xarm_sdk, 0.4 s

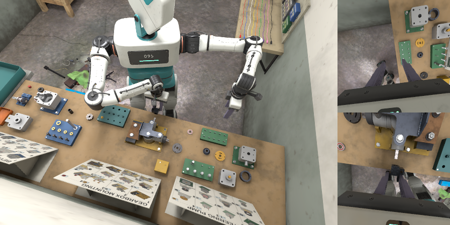R 275 29 73, -1 0 -100, -35 -94 0, 35. L 401 400 213, -1 0 -100, 94 -34 -1, 60. Base. Camera 853 30 1090, -47 6 -88, 8 100 2
right.set_servo_cartesian([274.7, 29.0, 73.2, 179.9, 0.4, -20.4])
right.set_gripper_position(232)
left.set_servo_cartesian([400.7, 399.9, 212.8, -179.7, 0.2, 70.0])
left.set_gripper_position(397)
base.move(0.0, 0.0, 0.0)

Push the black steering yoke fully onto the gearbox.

right.set_servo_cartesian([279.6, 26.8, 47.0, 180.0, 0.2, -20.5])
right.set_gripper_position(0)
left.set_servo_cartesian([400.6, 399.9, 212.8, -179.7, 0.2, 70.0])
